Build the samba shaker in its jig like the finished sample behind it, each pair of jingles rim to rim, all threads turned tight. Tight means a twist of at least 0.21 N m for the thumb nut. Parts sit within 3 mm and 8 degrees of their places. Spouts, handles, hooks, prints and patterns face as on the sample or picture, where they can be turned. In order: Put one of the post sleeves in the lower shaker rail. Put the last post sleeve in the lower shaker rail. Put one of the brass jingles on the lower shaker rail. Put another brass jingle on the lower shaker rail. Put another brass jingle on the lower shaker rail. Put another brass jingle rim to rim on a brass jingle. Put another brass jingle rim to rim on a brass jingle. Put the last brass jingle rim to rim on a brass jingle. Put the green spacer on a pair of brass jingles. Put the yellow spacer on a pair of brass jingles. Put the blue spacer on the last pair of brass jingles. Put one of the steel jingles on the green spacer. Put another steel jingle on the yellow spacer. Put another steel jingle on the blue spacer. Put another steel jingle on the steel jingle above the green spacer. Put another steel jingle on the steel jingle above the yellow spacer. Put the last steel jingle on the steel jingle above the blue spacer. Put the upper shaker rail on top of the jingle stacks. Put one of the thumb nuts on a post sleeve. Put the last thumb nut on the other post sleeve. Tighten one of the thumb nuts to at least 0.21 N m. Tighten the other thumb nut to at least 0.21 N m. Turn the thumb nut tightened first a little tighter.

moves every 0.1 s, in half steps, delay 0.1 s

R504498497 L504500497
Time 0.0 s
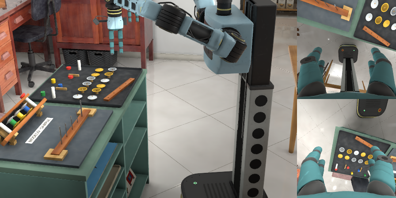C525 R476654822500600500507500400112t519434631i519566631m481566631r481434631e552603836 L462655709500600500493500600112t519566631i519434631m481434631r481566631e519613658

R504504497 L504504497
R504518497e496518499 L504518497e498520502
R502538500e496536499 L502538498e498538502
R502552500e496552499 L502554498e498554502
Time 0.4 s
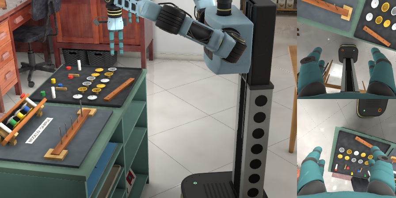C525 R477656822500600500507500400112t519434631i519566631m481566631r481434631e552603836 L463657709500600500493500600112t519566631i519434631m481434631r481566631e519614658

R502556500e496556499 L502556500e498558502
R502548498e498554498 L504548499e499556504
R504532497e497540496 L504532497e499540504
L504514497
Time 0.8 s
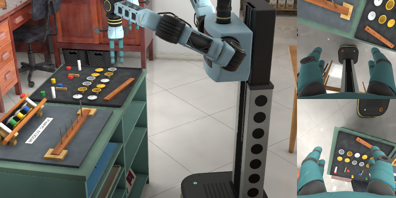C525 R476665822500600500507500400112t519434631i519566631m481566631r481434631e552612836 L462666709500600500493500600112t519566631i519434631m481434631r481566631e519623658

R504502497
hold
hold
B501500501
B507499507
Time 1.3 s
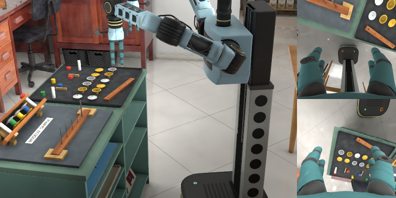C525 R477666822500600500507500400112t519434631i519566631m481566631r481434631e552615836 L463667709500600500493500600112t519566631i519434631m481434631r481566631e519625658

B518496518
B530494530
B540493540
B547492547
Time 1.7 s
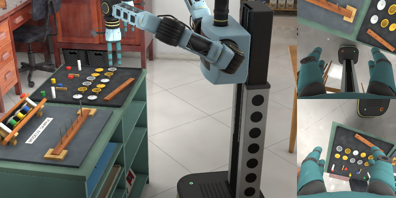C525 R467666818500600500512500401112t519434631i519566631m481566631r481434631e540615835 L458667703500600500488500599112t519566631i519434631m481434631r481566631e515625656

B551492551
B552492551
B549493548
B542493542
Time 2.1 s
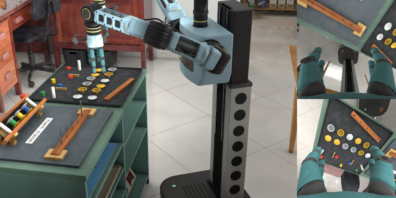C525 R433667800500600500526500403112t519434631i519566631m481566631r481434631e504615828 L440668686500600500474500597112t519566631i519434631m481434631r481566631e506625646

B533494533
B522496522
B510498510
hold
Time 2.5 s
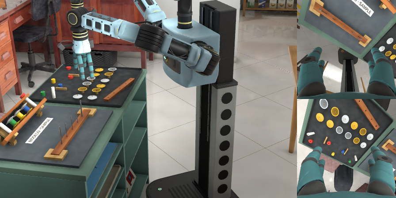C525 R410667784500600500536500407112t519434631i519566631m481566631r481434631e479615820 L430668671501600500464500593112t519566631i519434631m481434631r481566631e500625639

hold
hold
hold
hold
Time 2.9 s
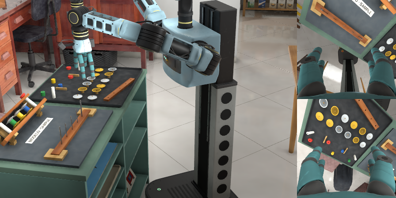C525 R412666784500600500536500407112t519434631i519566631m481566631r481434631e480615820 L432667672500600500464500593112t519566631i519434631m481434631r481566631e500625639

hold
hold
hold
hold
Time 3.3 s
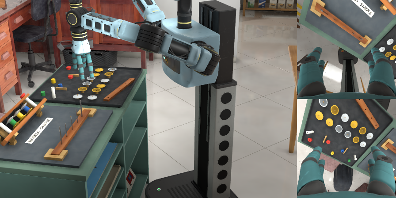C525 R411666784500600500536500407112t519434631i519566631m481566631r481434631e479615820 L431667671500600500464500593112t519566631i519434631m481434631r481566631e500625639

hold
R503498505500506500500
R507496515500514500500
R515494532500518500500
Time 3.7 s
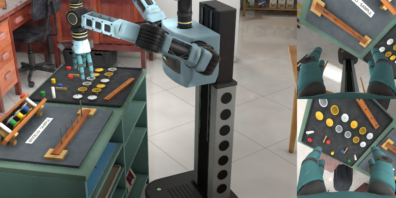C525 R411666784500600500535500406112t519434631i519566631m481566631r481434631e479615820 L431667671500600500464500593112t519566631i519434631m481434631r481566631e499625639

R518492545500520500500
R524490565500520500500
R527488580500520500500
R532486595502520500500
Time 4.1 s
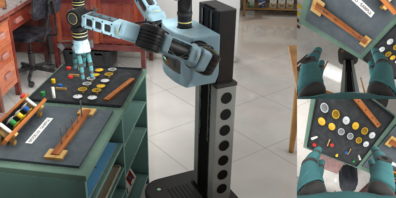C525 R413665791500600499525499403112t519434631i519566631m481566631r481434631e483616823 L431667671500600500464500593112t519566631i519434631m481434631r481566631e499625639

R535484607502520500500
R536484605502520500500
R535486599502520500500
R530488584502520500500
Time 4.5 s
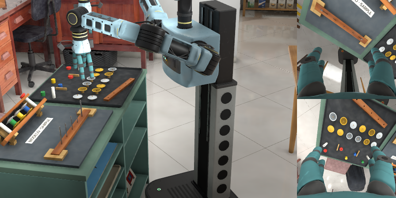C525 R418663808500600499513499401112t519434631i519566631m481566631r481434631e491621831 L431667671500600500464500593112t519566631i519434631m481434631r481566631e499625639

R524490568502520500500
R518492549502520500500
R513494534502520500500
R508496519502514500500
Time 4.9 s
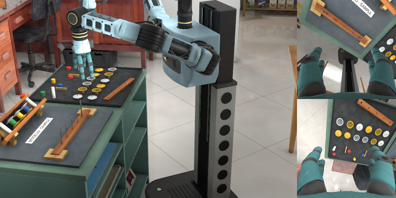C525 R422662821500600499501499400112t519434631i519566631m481566631r481434631e496623834 L431667671500600500464500593112t519566631i519434631m481434631r481566631e499625639

hold
R504498501502502500500
hold
R504498497
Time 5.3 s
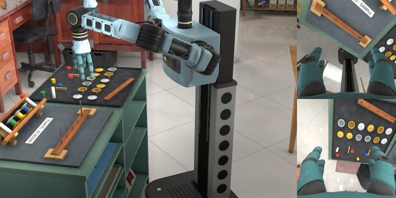C525 R423661824500600499495499400112t519434631i519566631m481566631r481434631e497622834 L431667671500600500464500593112t519566631i519434631m481434631r481566631e499625639

hold
R502498498
R499502494494500501500
R493510485484500503500
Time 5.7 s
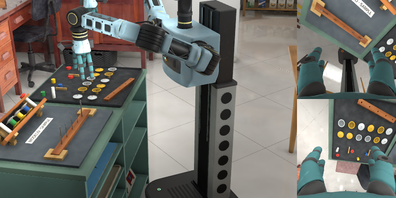C525 R423661823500600500495500400112t519434631i519566631m481566631r481434631e497622834 L431667671500600500464500593112t519566631i519434631m481434631r481566631e499625639

R486520472473498508500e496516509
R475528460460498512500e496520511
R466530446446500515500e497526513
R454526436433506520500e495534517
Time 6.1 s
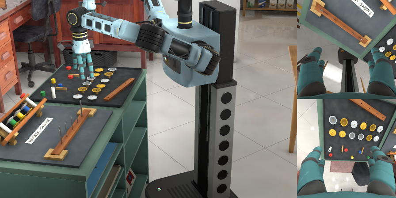C525 R419665818496598483497483402112t519434631i519566631m481566631r481434631e497625835 L431667671500600500464500593112t519566631i519434631m481434631r481566631e499625639

R440520429421512525500e494542520
R426508428412520530500e492548520
R411496435405530532500e490556520
R394484451399544533500e486562519
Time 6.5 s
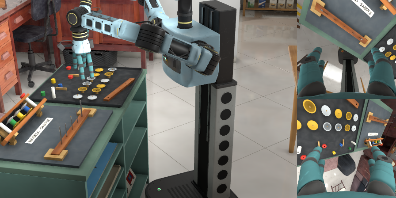C525 R408668805481579443496441420112t519434631i519566631m481566631r481434631e496631838 L431667671500600500464500593112t519566631i519434631m481434631r481566631e499625639

R375478479394560530500e481568518
R360486515394576522500e480572514
R350512554403592514500e473570510
R356556575428600507500
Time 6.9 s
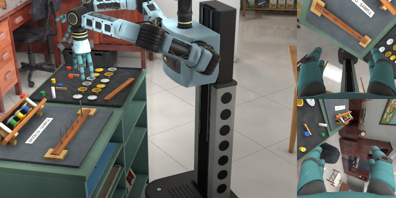C525 R386664802447531421488405471112t519434631i519566631m481566631r481434631e493642841 L431667671500600500464500593112t519566631i519434631m481434631r481566631e499625639

R385602567477594507500
R432628535541576512500
R482628500599552516500
R517604482634536517500e511502504
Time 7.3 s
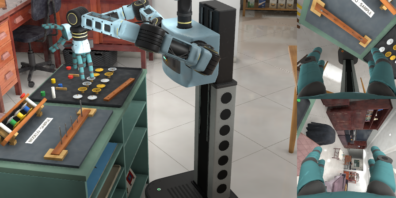C525 R367680812413519454486402486112t519434631i519566631m481566631r481434631e489651841 L431667671500600500464500593112t519566631i519434631m481434631r481566631e500625639

R530570488633532509500e507502503
R518526519588546490500e491508498
R495486556521570473500e474520493
R483450583466586462500
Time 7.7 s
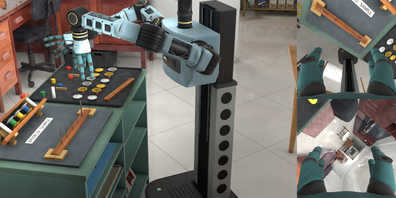C525 R368690815407537499473430434112t519434631i519566631m481566631r481434631e489652842 L431667671500600500464500593112t519566631i519434631m481434631r481566631e499625639

R492426581433588455500
R519412553417572446500
R551414508411548435500
R576438480415522426500
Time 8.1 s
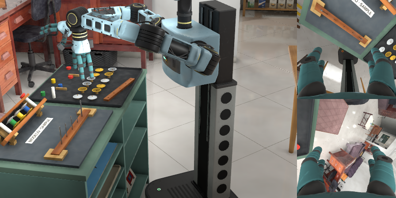C525 R368680826424562518436426480112t519434631i519566631m481566631r481434631e484655840 L431667671500600500464500593112t519566631i519434631m481434631r481566631e499625639

R582494493433510422500
R574552530458508427500e463504481 Le496504503
R562590563482512434500e474502483
R557594578494516444500e481500488
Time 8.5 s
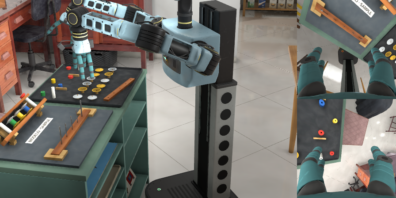C525 R383684829462592496408463509112t519434631i519566631m481566631r481434631e477657836 L431667671500600500464500593112t519566631i519434631m481434631r481566631e499625639

R557582576502516453500e484498491 Le498500502
R557566568504516458500e485500489
R553550558503514465500e488500490
R547538549502512471500e488500490
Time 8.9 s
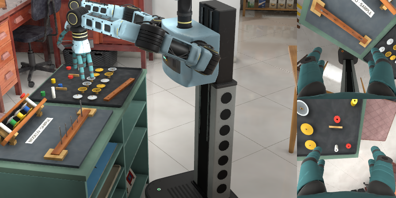C525 R391696840485599498402485516112t519434631i519566631m481566631r481434631e475656835 L431667671500600500464500593112t519566631i519434631m481434631r481566631e499625639

R539528541503510477500e490498492
R533518530503508483500e491498494
R523510520501506487500e492498493
R514504509e493500495
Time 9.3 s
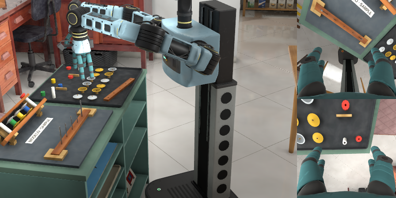C525 R398701847498600500402498521112t519434631i519566631m481566631r481434631e474656835 L431667671500600500464500593112t519566631i519434631m481434631r481566631e499625639

Re495500495
hold
hold
hold
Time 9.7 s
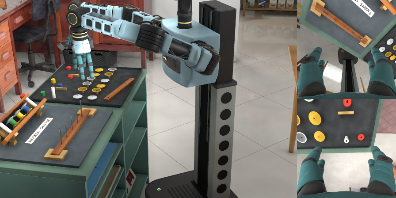C525 R399702848500600500403500522112t519434631i519566631m481566631r481434631e474656835 L431667671500600500464500593112t519566631i519434631m481434631r481566631e499625639

hold
hold
hold
R505496497
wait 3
L504498497
